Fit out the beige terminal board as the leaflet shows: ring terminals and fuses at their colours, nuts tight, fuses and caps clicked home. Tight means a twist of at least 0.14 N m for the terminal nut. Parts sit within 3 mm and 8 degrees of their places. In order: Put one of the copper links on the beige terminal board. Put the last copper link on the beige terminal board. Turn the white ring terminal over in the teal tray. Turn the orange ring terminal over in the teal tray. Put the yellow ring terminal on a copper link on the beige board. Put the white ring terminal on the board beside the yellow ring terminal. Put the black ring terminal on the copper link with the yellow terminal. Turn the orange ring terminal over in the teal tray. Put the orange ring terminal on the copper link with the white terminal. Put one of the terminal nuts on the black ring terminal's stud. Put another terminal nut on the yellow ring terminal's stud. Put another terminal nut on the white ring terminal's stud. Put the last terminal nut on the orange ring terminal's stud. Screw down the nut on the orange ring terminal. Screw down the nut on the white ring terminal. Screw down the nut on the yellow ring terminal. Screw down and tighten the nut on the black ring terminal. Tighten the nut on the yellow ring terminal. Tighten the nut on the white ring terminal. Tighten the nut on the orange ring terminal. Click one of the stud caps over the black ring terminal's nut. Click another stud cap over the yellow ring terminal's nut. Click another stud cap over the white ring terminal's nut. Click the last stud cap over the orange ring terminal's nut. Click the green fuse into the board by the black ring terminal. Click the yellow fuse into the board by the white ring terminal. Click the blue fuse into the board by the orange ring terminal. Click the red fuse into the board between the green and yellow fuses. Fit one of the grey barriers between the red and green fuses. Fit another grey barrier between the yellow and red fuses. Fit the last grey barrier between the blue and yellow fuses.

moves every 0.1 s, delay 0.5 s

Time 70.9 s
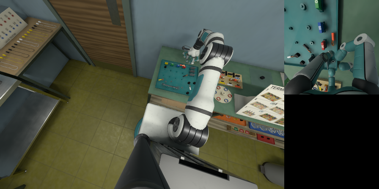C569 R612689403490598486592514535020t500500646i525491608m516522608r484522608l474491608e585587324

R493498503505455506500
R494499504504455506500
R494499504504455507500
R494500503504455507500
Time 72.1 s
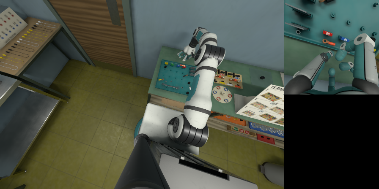C569 R604689409490598485428503570020t500500646i525491608m516522608r484522608l474491608e581591326

R501499499500500500500
hold
hold
R498508493
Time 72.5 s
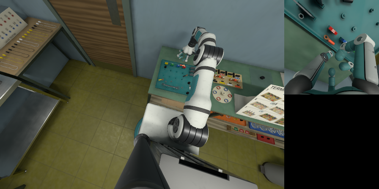C569 R603689409490598485411498545020t500500646i525491608m516522608r484522608l474491608e580592327

R496516488
R496519489
R498517493
R499513496
R500508498
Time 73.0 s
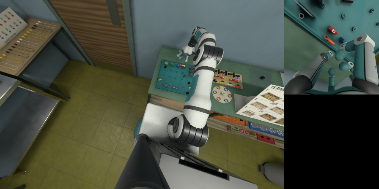C569 R603690409490598485411498545020t500500646i525491608m516522608r484522608l474491608e580592327

R500503496
R500500494
R499500493t500499501
R499500493
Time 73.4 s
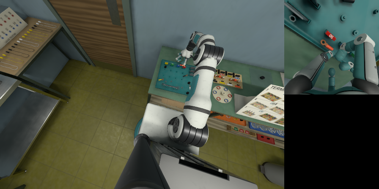C569 R602697406490598485411498545020t500500646i525491608m516522608r484522608l474491608e580592327

R499500492t500497502
R500501492
R500501493t500496502
R500501493t500495503
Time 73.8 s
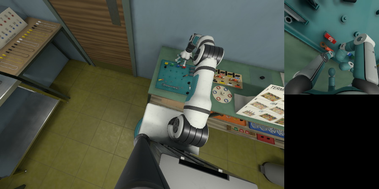C569 R601699405490598485411498545021t500501645i525491608m516522608r484522608l474491608e580591327

R500500495t500494503
R501497498t500494503
R502487501t500499500
R502477504t500502499
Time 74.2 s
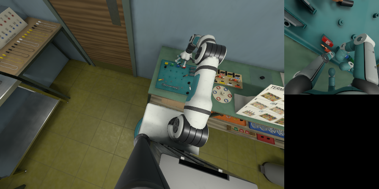C569 R601699402490598486411498545022t500503645i525491608m516522608r484522608l474491608e580588326

R503475508
R504479509
R503488506
hold
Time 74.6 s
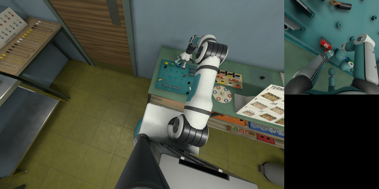C569 R601699401490598485411498545022t500498648i525491608m516522608r484522608l474491608e580587325

hold
R488498490501500499500
R473498480502499498500
R460497472504499497500
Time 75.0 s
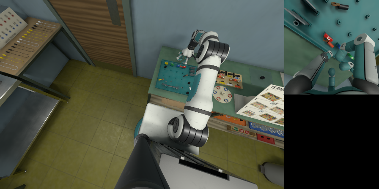C569 R602690404490598485411498545021t500500647i525491608m516522608r484522608l474491608e580585325

R453498467504500497500
R449498464504500498500
R448499463503500498500
R447499463503500498500
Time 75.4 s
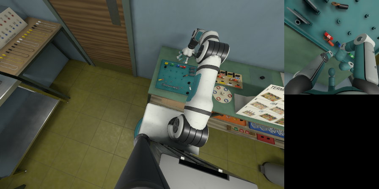C569 R600689403490598486411498545021t500500647i525491608m516522608r484522608l474491608e579583324

R447498463504500498500
R449498464504500498500
R452498465503500498500
R462499472502500498500
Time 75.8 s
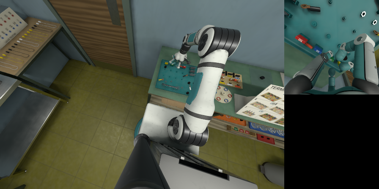C569 R581689391495600492411499545021t500500647i525491608m516522608r484522608l474491608e569564316

R474499480502500499500
R487499489
hold
R500499499
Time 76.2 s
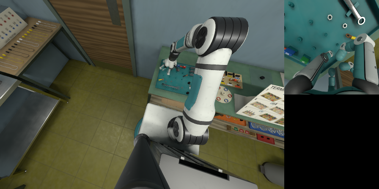C569 R558689376499600497411500545021t500500647i525491608m516522608r484522608l474491608e557551307

hold
R500500498
R495506492
R489514485500500501500
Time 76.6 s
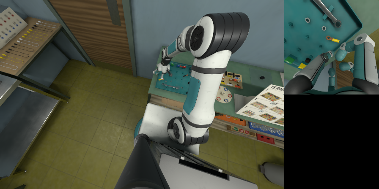C569 R546688367501600501411501545021t500500647i525491608m516522608r484522608l474491608e551547302

R487519482
R489520484
R494517490
R499512496
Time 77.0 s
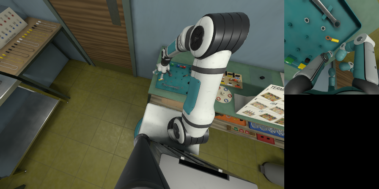C569 R546689367501600500411501545021t500500647i525491608m516522608r484522608l474491608e550547302

R504505499500500501500
R507501500
R509499501
R510499501
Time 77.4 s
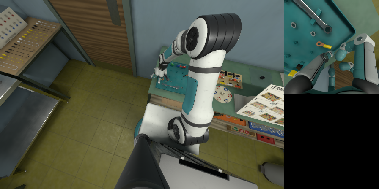C569 R540697360500600500411500545021t500500647i525491608m516522608r484522608l474491608e547550305

R506498500
R502497499
R500491500
R502484502
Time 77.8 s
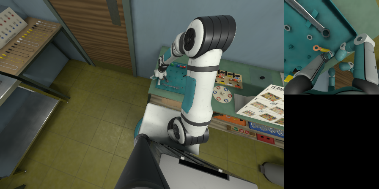C569 R542700360499600500411500545020t500500647i525491608m516522608r484522608l474491608e548551306

R507479508
R512479515
R512483515
R509487512
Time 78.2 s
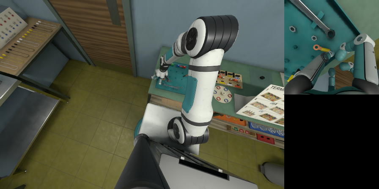C569 R544699361499600500411499545020t500500647i525491608m516522608r484522608l474491608e549550306

R505492506
hold
hold
R503509488500514499500
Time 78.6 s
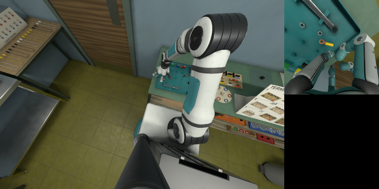C569 R546692365499600500411499545020t500500647i525491608m516522608r484522608l474491608e551548303

R505519477500528499500
R505524474500531500500
R504523478500527500500
R503518487500516500500
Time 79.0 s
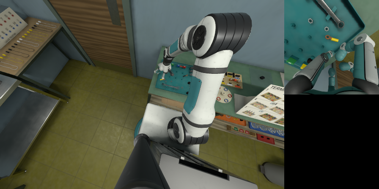C569 R549688368499600500411500545020t500500647i525491608m516522608r484522608l474491608e552547303

R502512495
R500506503
R499502507500500500500
R498499509
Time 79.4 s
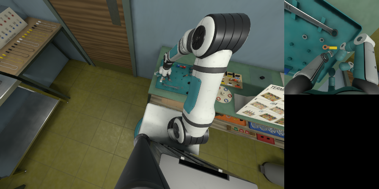C569 R550695361500600500429500570020t500500647i525491608m516522608r484522608l474491608e553548304

R498499510
R499498506
R501496500
R501489500
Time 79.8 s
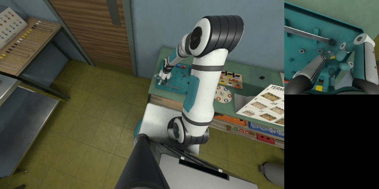C569 R551701358500600500439500580020t500500647i525491608m516522608r484522608l474491608e553551307

R501482503
R502477514
R502476522
R502480521
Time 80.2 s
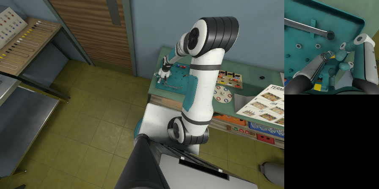C569 R550701362500600499440501580020t500500647i525491608m516522608r484522608l474491608e552552308

R502485515
R502492507
R501497502
hold
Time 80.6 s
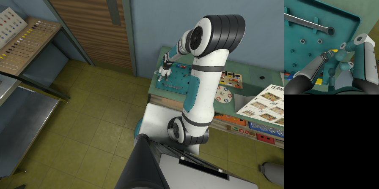C569 R550695365500600500440500580020t500500647i525491608m516522608r484522608l474491608e553550306

hold
R492508490501502500500
R483517482501504500500
R480522479501505500500
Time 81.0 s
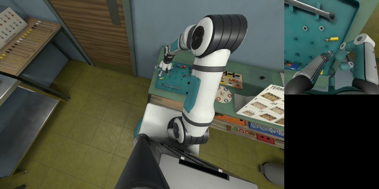C569 R551689372500600499440501580020t500500647i525491608m516522608r484522608l474491608e553549305

R482522482500504500500
R490519488500502501500
R498513496
R506506499
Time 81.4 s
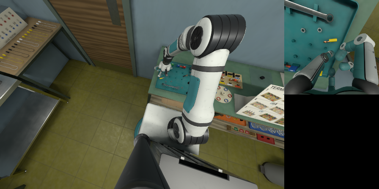C569 R548691370500600500441500581020t500500647i525491608m516522608r484522608l474491608e552549305

R509501500
R506498500
R501496499
R501488501
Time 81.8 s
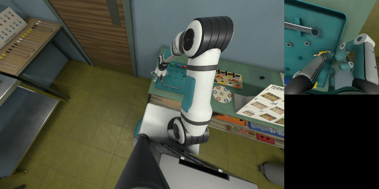C569 R542700364500600500445500584020t500500647i525491608m516522608r484522608l474491608e548552308

R505481503
R514477509
R521476515
R520480515
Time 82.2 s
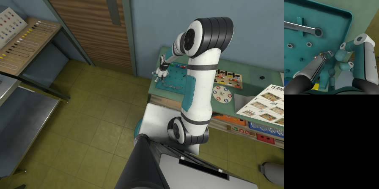C569 R544701364500600500445500584020t500500647i525491608m516522608r484522608l474491608e549553309

R515486510
R508492505
hold
hold
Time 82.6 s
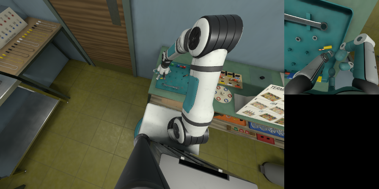C569 R548693368500600500445499584020t500500647i525491608m516522608r484522608l474491608e551550306

hold
Rt500495502i502500505m500501504r499500504l498500505
Rt500474509i516495524m506508521r494507522l484495524
Rt500442509i547485536m520527537r480527537l451484535
